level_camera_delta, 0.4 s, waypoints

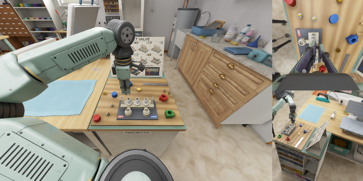R -51 308 336, -1 100 1, 0 -1 100, 9. Base. Head 0 43. Camera 435, 0 68 73, 100 0 0

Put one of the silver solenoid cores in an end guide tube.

R511508484499500498498 B500500500 E500500
